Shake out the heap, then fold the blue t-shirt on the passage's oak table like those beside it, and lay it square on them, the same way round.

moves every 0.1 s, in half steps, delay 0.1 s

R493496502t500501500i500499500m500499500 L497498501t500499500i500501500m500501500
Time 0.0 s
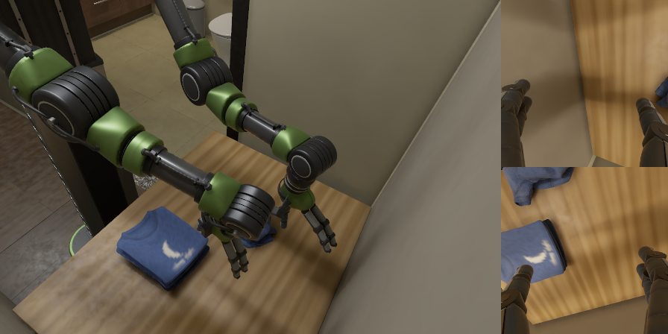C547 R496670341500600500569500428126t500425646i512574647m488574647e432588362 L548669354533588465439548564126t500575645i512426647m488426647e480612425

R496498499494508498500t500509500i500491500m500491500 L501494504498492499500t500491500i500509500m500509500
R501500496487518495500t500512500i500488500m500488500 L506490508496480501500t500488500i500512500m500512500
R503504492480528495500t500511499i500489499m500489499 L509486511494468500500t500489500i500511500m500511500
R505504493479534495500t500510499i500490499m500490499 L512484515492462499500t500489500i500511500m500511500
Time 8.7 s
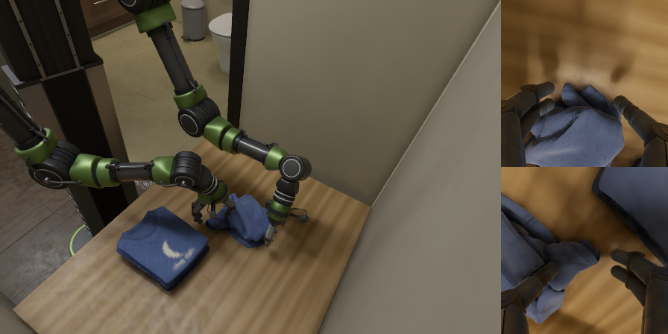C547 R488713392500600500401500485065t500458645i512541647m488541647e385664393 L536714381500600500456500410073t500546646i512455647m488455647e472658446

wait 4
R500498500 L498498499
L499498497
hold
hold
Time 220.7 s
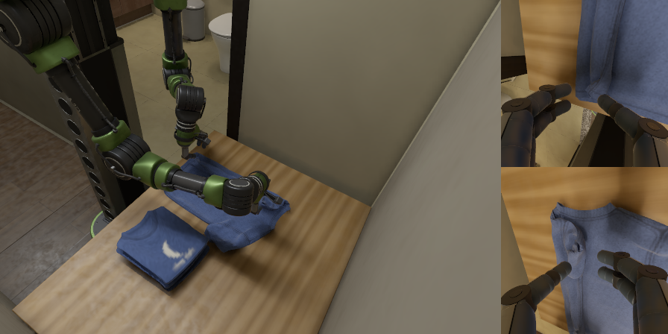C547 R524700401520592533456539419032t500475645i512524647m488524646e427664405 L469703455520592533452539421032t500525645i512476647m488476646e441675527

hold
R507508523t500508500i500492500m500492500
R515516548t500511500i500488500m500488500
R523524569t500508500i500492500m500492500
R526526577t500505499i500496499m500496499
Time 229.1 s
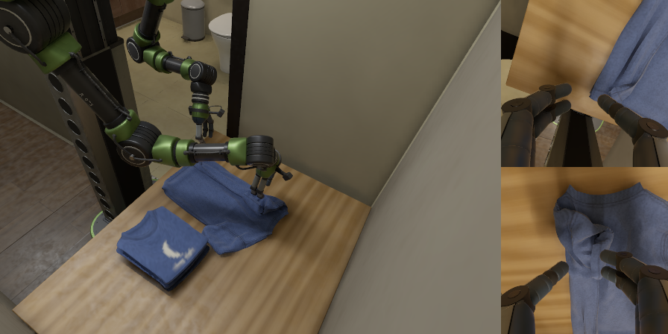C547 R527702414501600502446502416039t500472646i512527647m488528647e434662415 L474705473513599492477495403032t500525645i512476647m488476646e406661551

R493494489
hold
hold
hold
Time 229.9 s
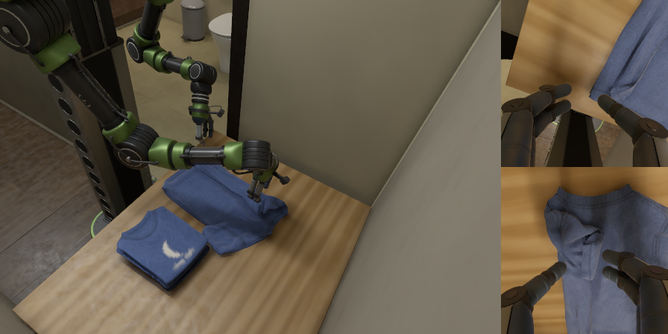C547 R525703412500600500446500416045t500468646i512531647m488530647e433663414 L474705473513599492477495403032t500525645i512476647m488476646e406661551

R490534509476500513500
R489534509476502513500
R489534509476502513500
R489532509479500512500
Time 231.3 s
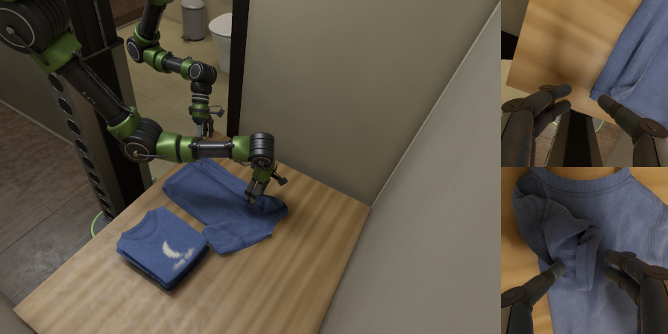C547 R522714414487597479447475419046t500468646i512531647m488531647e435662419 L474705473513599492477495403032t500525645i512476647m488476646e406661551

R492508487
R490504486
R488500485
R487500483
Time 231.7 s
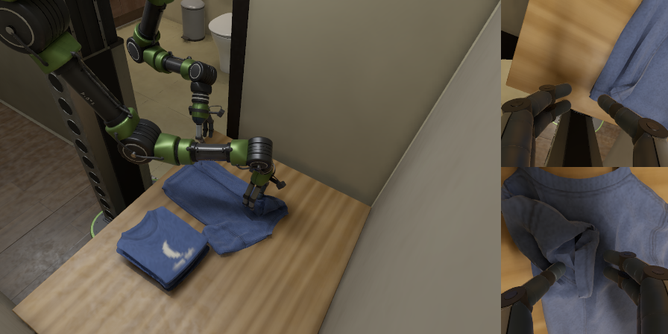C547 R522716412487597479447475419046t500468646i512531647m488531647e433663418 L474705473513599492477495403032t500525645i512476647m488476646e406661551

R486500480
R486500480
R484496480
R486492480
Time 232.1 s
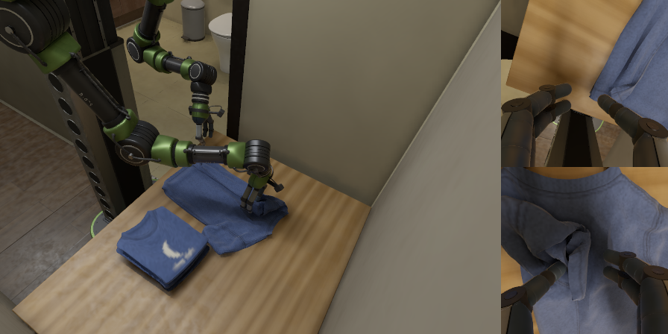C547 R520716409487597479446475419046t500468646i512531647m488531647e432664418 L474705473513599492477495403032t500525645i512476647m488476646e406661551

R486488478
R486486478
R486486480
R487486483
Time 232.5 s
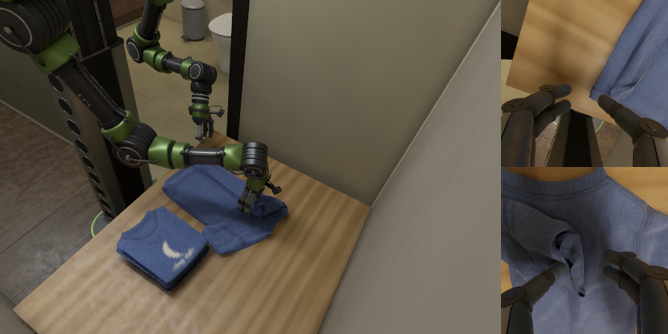C547 R517715405488597479447475419046t500468646i512531647m488531647e430665416 L474705473513599492477495403032t500525645i512476647m488476646e406661551

R488488485
R490490486
R491492489
hold
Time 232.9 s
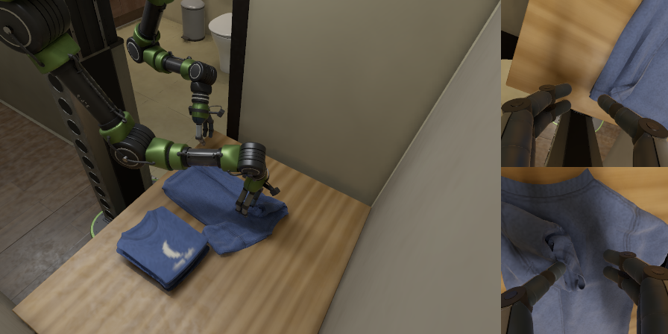C547 R516713402488597479447475419046t500468646i512531647m488531647e429665416 L474705473513599492477495403032t500525645i512476647m488476646e406661551

hold
hold
hold
R496498494
R491498489
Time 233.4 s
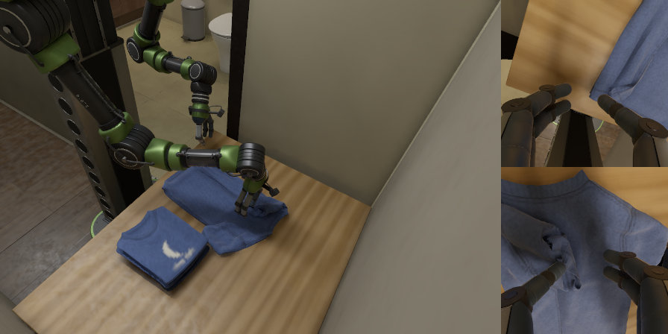C547 R515713402487597479447475419046t500468646i512531647m488531647e429665415 L474705473513599492477495403032t500525645i512476647m488476646e406661551

R489498482
R488496479500498500500
R488496479
R488496481
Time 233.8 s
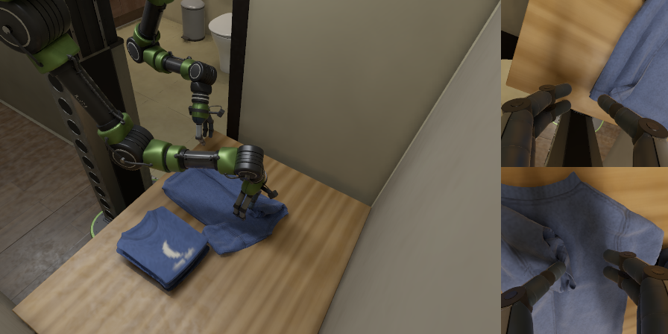C547 R514712398488597479447475419046t500468646i512531647m488531647e428665414 L474705473513599492477495403032t500525645i512476647m488476646e406661551

R490498486
hold
hold
hold
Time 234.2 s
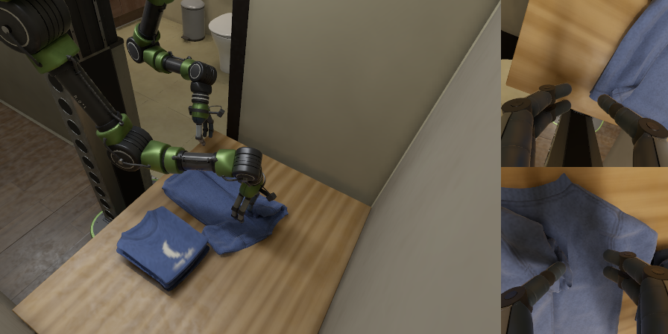C547 R513712397488597479447475419046t500468646i512531647m488531647e427666414 L474705473513599492477495403032t500525645i512476647m488476646e406661551

hold
R499500502t500503500i500498500m500498500
R501500504t500506500i500494500m500495500
R504500508m500494500
R504500508t500506500i500494500m500494500
R504502508t500506500i500494500m500494500
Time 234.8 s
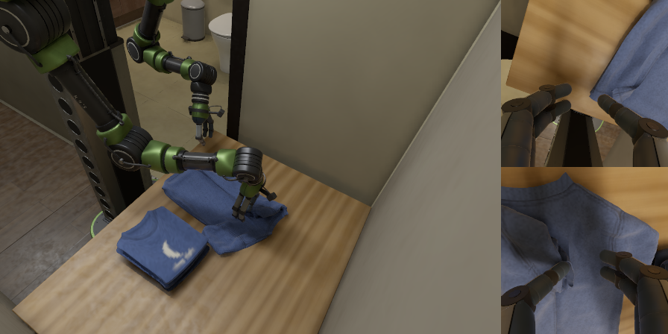C547 R513712397487597479447475419036t500473646i512526647m488526647e427665414 L474705473513599492477495403032t500525645i512476647m488476646e406661551

R504502508t500506500i500494500m500494500
R504502508t500506500i500494500m500494500
R504500508t500506500i500494500m500494500
R504500508t500506500i500494500m500494500
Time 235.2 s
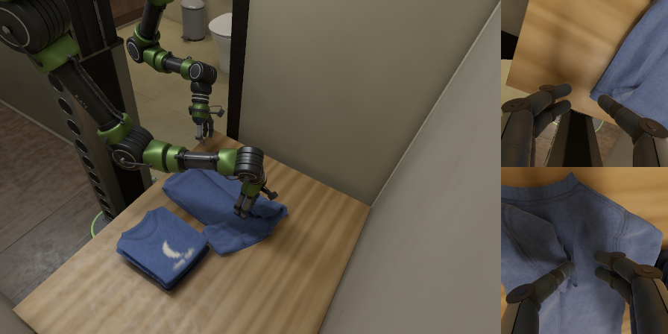C547 R514713399488597479447475419022t500480646i512519647m488519647e428665414 L474705473513599492477495403032t500525645i512476647m488476646e406661551

R504502508t500506500i500494500m500494500
R503502510502502501500t500506500i500494500m500494500
R501502509t500506500i500494500m500494500
R501502509t500507500i500494500m500494500
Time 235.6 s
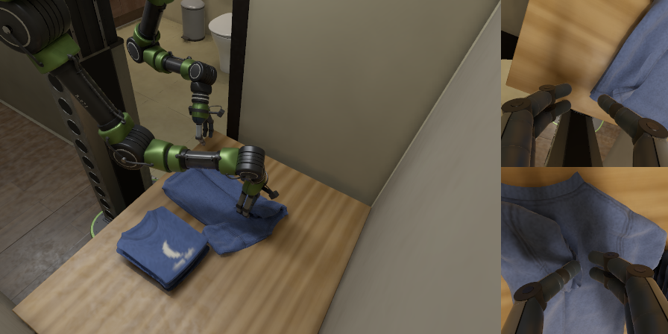C547 R515713400487597479447475419008t500487646i512512647m488512647e429665415 L474705473513599492477495403032t500525645i512476647m488476646e406661551

R504502508500500500500t500507499i500494499m500494499
R504502508t500507499i500494499m500494499
R504500508t500506500i500494500m500494500
Ri500495500
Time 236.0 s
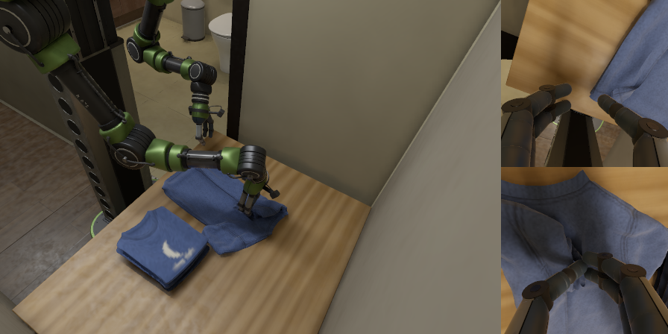C547 R516714401487597479447475419000t500495646i512505647m488505647e430665415 L474705473513599492477495403032t500525645i512476647m488476646e406661551

Rt500502500i500497500m500497500
Rt500508496i500494497m500494497
Rt500500499i500499499m500499499
Rt500499499i500500499m500500499
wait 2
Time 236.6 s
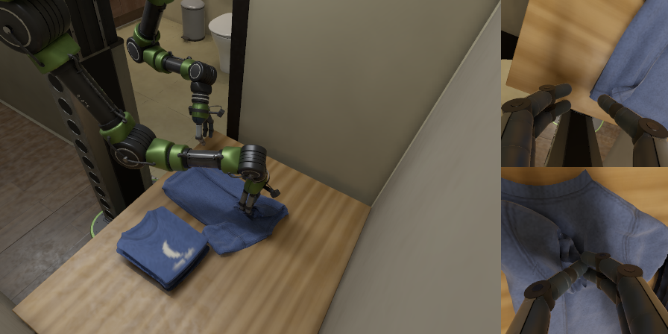C547 R516714402487597479447476419000t500495645i512504647m488504646e430664415 L474705473513599492477495403032t500525645i512476647m488476646e406661551

Rt500502499i500498499m500499499
Rm500498499
hold
Rt500502499
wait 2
R496488494506500496500t500500499i500501500m500501500
R491474489513500492500t500490501i500510501m500510501
R485460482519500488500t500480500i500520500m500520500
R480452478522500486500t500478500i500521500m500521500
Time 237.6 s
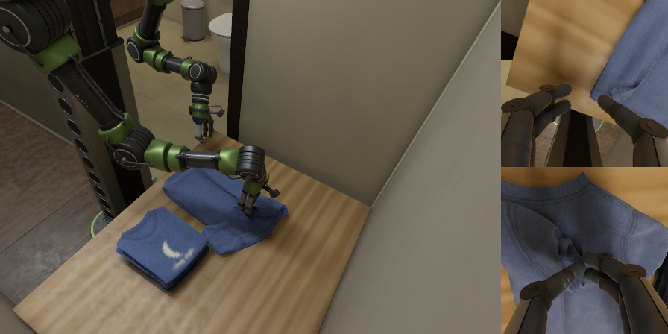C547 R516712401490598483446480418003t500490646i512509647m488509647e429665415 L474705473513599492477495403032t500525645i512476647m488476646e406661551

R476450477527500482500
R472450478532500479500t500493500
R467450478538500477500
R464446477540500476500
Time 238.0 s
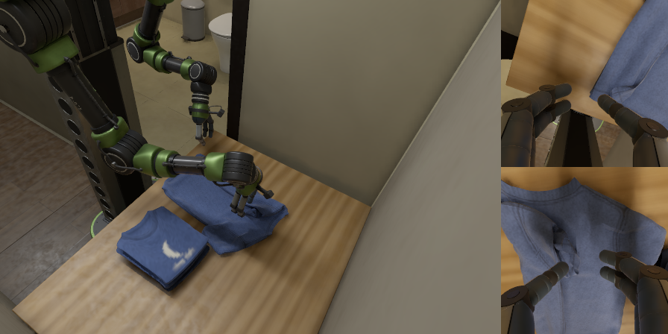C547 R512704397500600499445499416038t500471646i512527647m488527647e424667411 L474705473513599492477495403032t500525645i512476647m488476646e406661551

R458442475540500476500
R455440476538500477500
R466456482529500485500
hold
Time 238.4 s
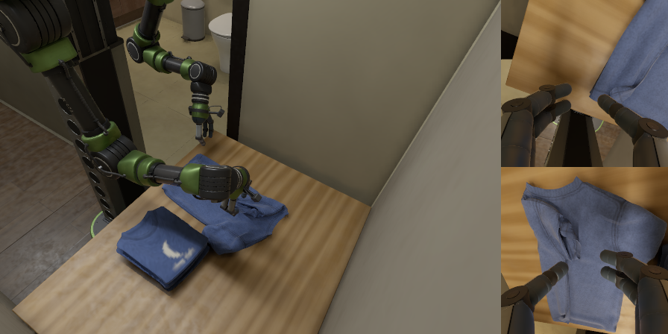C547 R506695394513597521447525419039t500471646i512528647m488527647e417669408 L474705473513599492477495403032t500525645i512476647m488476646e406661551

R492490497
hold
hold
hold
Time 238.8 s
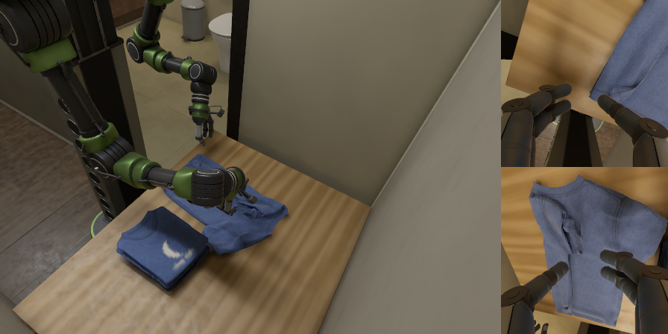C547 R505693393515596525447530420039t500471646i512528647m488527647e416669407 L474705473513599492477495403032t500525645i512476647m488476646e406661551

hold
hold
R497500501
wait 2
R512510508494486500500t500501500i500499500m500499500
R526522515489472502500
R537530521484462503500
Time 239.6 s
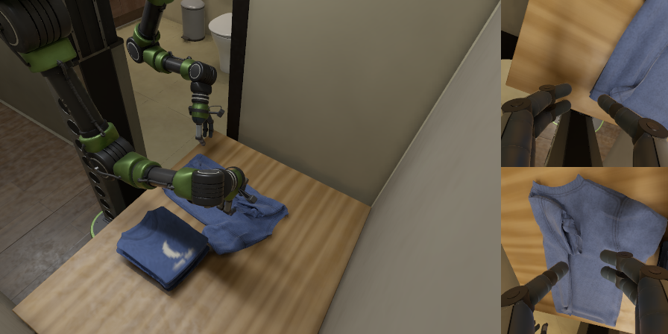C547 R505693394515596525449529419039t500471646i512527647m488527647e416669407 L474705473513599492477495403032t500525645i512476647m488476646e406661551

R540530524482458502500
R539530522482458502500
R535528521482458502500
R531528519482458502500
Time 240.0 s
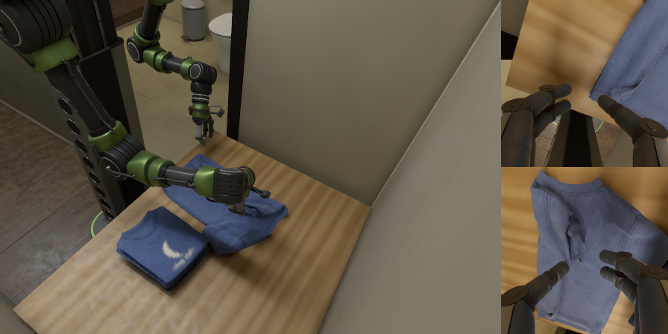C547 R511698397508598518468520408038t500472646i512527647m488527647e424666406 L474705473513599492477495403032t500525645i512476647m488476646e406661551

R528528518482458502500
R526528515482456502500
R523526514482456502500
R517524512482456502500
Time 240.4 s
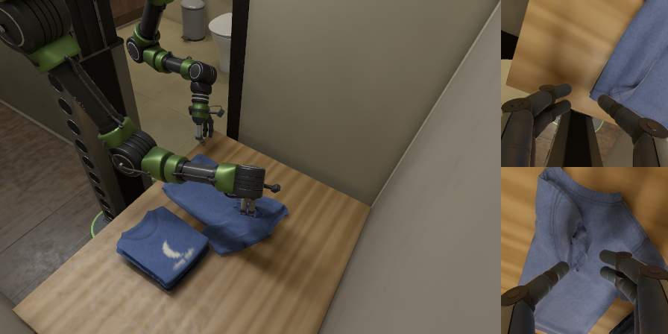C547 R516704399503599510491510401037t500472646i512527647m488527647e433661406 L474705473513599492477495403032t500525645i512476647m488476646e406661551

R511524510482460502500
R508530507489468502500
R507536505493478502500
R506540502497484501500
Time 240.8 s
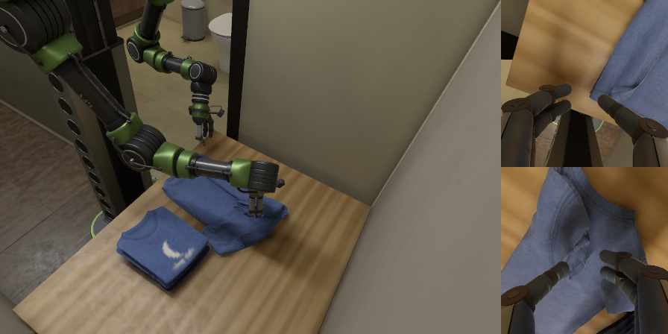C547 R519708401500600501513501401037t500472646i512527647m488527647e439658408 L474705473513599492477495403032t500525645i512476647m488476646e406661551

R506540502498486499500
R502536501500486500500
R499532502501488498500
R499522502
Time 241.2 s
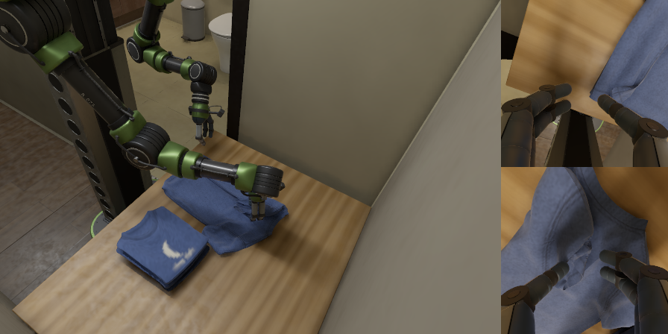C547 R520715401500600500522500403037t500472646i512527647m488527647e441656408 L474705473513599492477495403032t500525645i512476647m488476646e406661551

hold
R497502501500498500500
hold
R498498499
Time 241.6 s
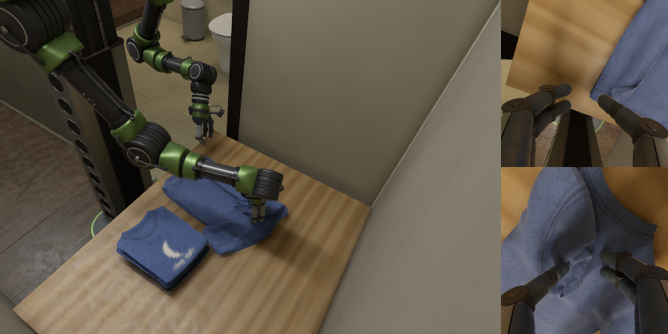C547 R520718401500600500526500403037t500472646i512527647m488527647e442656408 L474705473513599492477495403032t500525645i512476647m488476646e406661551

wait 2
R497500501t500505500i500495500m500495500
hold
R497500503t500505500i500495500m500495500
R496500505t500505500i500495500m500495500
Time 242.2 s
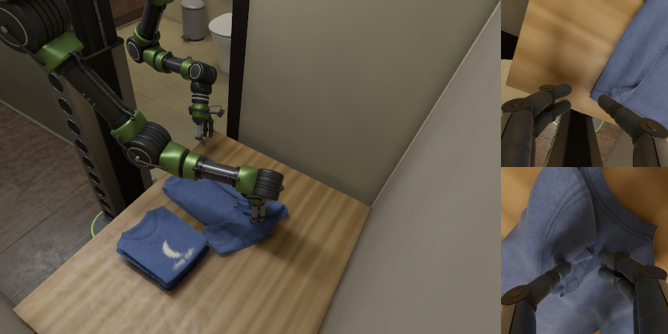C547 R520718401500600500526500403029t500476646i512523647m488523647e442656408 L474705473513599492477495403032t500525645i512476647m488476646e406661551

Rt500505500i500495500m500495500
R496500505t500505500i500495500m500495500
Rt500505500i500494500m500495500
R496500505t500505500i500494500m500495500
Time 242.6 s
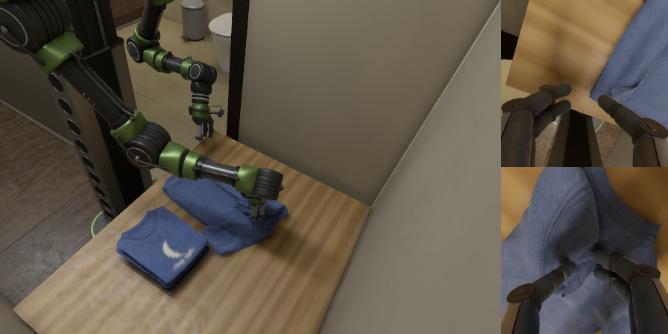C547 R520718402500600500526500403018t500482646i512517647m488517647e441656408 L474705473513599492477495403032t500525645i512476647m488476646e406661551

Rt500505500i500494500m500495500
R498502506t500505500i500494500m500495500
R499502504500502500500t500505500i500494500m500495500
R496502505t500506500i500494500m500494500
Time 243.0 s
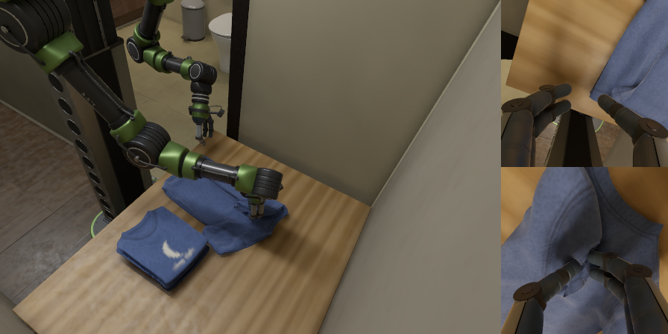C547 R520718403500600500526500403006t500488646i512510647m488511647e441656409 L474705473513599492477495403032t500525645i512476647m488476646e406661551

Rt500506500i500494500m500494500
R496500505t500506500i500494500m500494500
Rt500506499i500493499m500494499
Rt500503499i500496498m500498499
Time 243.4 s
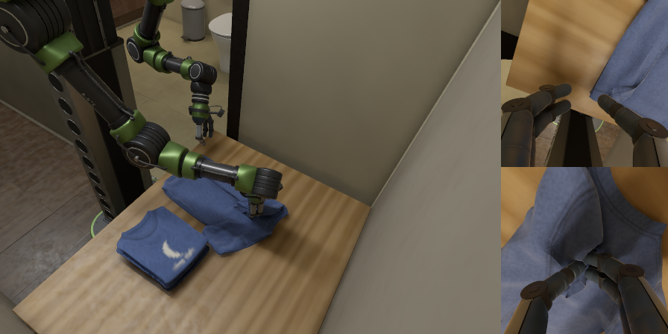C547 R520719403500600500525500403000t500492646i512506648m488506647e441657409 L474705473513599492477495403032t500525645i512476647m488476646e406661551

Rt500511495i500490495m500492496
Rt500518491i500485493m500486494
Rt500522488i500481491m500483492
hold
Rm500484492
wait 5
R501486503503504497500
R504474508506510496500
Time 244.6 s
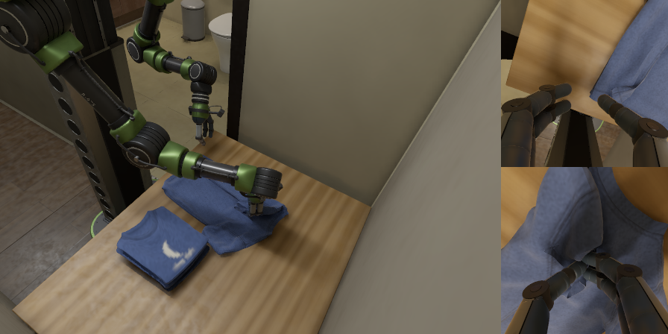C547 R520719404500600500525500403000t500494646i512505648m488504647e441657409 L474705473513599492477495403032t500525645i512476647m488476646e406661551

R506464508508514494500
R507460511510516495500
R507458511510516495500
R507460511510514495500
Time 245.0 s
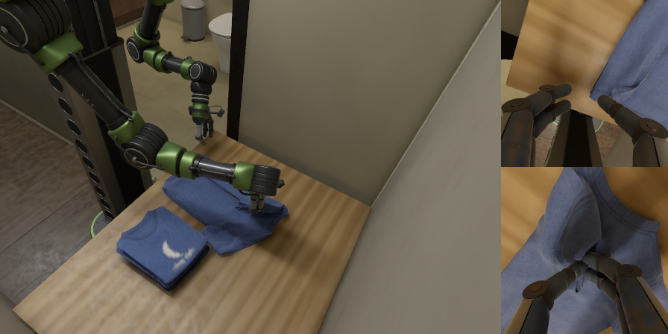C547 R521712405503600505517505402000t500494646i512505648m488504647e439658409 L474705473513599492477495403032t500525645i512476647m488476646e406661551

R504472508508510496500
hold
R499494502
hold
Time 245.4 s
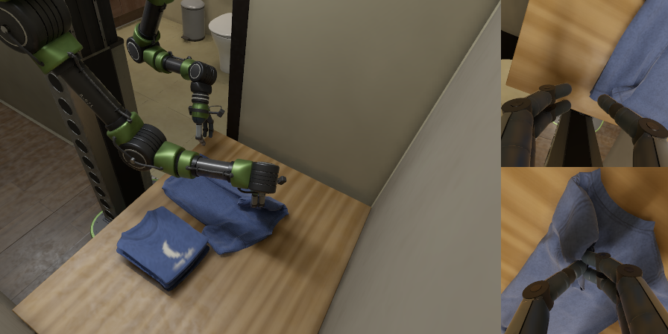C547 R522709406505600508513507401000t500494646i512505648m488504647e438658409 L474705473513599492477495403032t500525645i512476647m488476646e406661551

hold
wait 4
R505488510503506499500
R511478518508514496500
R515472529510518495500
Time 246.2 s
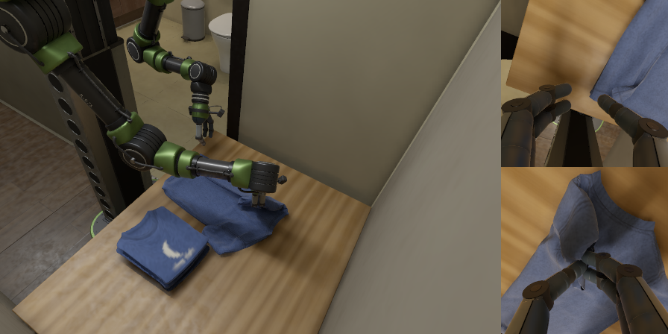C547 R523708407505599509511508401000t500494646i512505648m488504647e438658409 L474705473513599492477495403032t500525645i512476647m488476646e406661551

R517472531512520496500
R518474534512520496500
R520478534512520496500
R520482539512520496500
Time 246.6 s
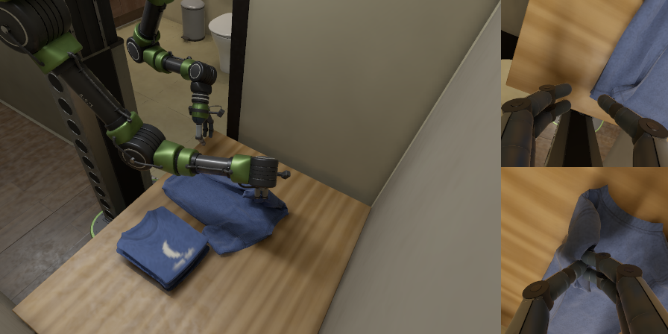C547 R526704412509599514500514401000t500494646i512505648m488504647e438659409 L474705473513599492477495403032t500525645i512476647m488476646e406661551

R522486541513518498500
R522490541513516498500
R521492543512516496500
R521494543512516496500
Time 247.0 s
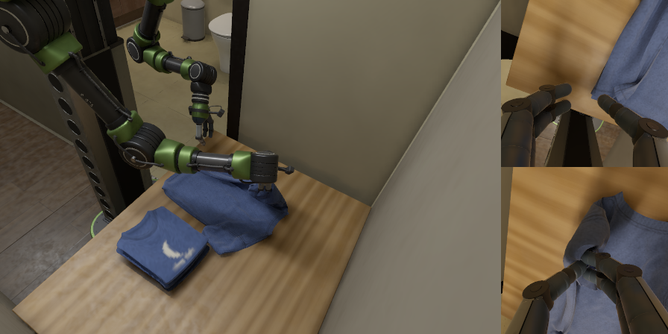C547 R530702419512597520490521403000t500494646i512505648m488504647e438659411 L474705473513599492477495403032t500525645i512476647m488476646e406661551

R522494546512516496500
R521498543510514497500
R519502538509510499500
R517506536507508498500
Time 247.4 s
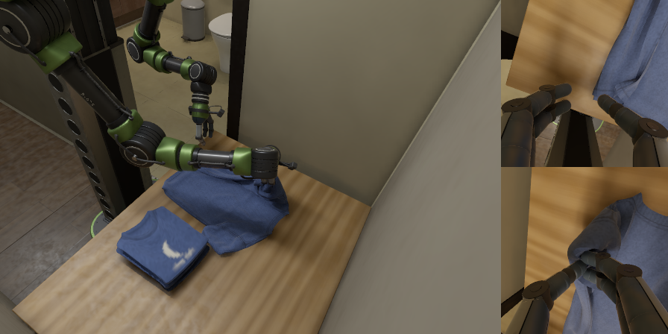C547 R534701426515596525482527405000t500494646i512505648m488504647e437660413 L474705473513599492477495403032t500525645i512476647m488476646e406661551

R519510536507508498500
R519514536504508499500
R519518536504508499500
R517520536504508499500
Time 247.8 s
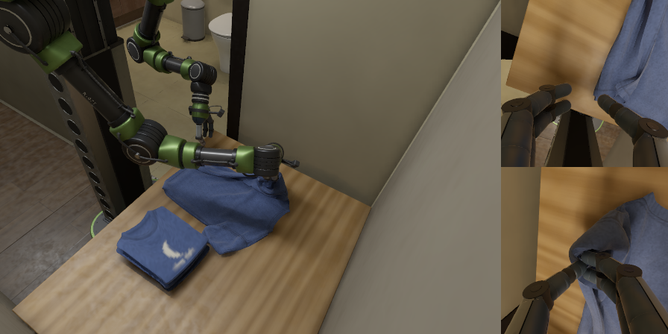C547 R537703432517595527478531407000t500494646i512505648m488504647e438659415 L474705473513599492477495403032t500525645i512476647m488476646e406661551

R517522536505506498500
R510516525
R506508515503502499500
hold
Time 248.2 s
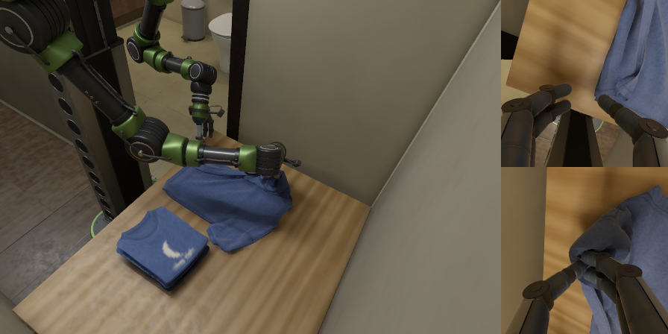C547 R540707438518594529476533409000t500494646i512505648m488504647e440659417 L474705473513599492477495403032t500525645i512476647m488476646e406661551

hold
hold
R491500490501498498500
R486500480503496497500
R481500470504496495500
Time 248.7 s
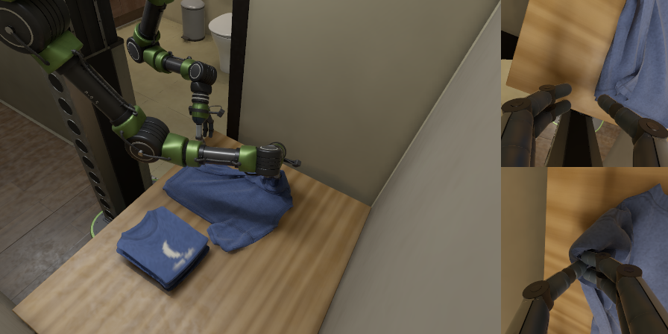C547 R539707437518594530476534409000t500494646i512505648m488504647e439659416 L474705473513599492477495403032t500525645i512476647m488476646e406661551

R481500468504496495500
R481502468504496495500
R481504468504494495500
R483506471505494498500
